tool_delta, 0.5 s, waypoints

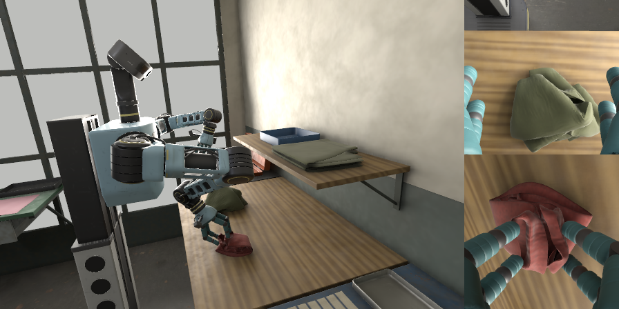R -77 535 829, 57 82 -10, -81 57 11, 37, tips 19 -27 131, 19 26 131, -19 26 131, -19 -27 131. L -180 318 1159, -36 93 -9, -26 -1 96, 112, tips 19 66 131, 19 -66 131, -19 -66 131, -19 66 131. Base. Camera 589, -2 25 97, 100 8 0

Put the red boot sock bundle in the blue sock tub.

R501496467500500500561t500465500i500534501m500534501r500467501 L500500500t500500500i500501500m500500500r500500500 B500500500
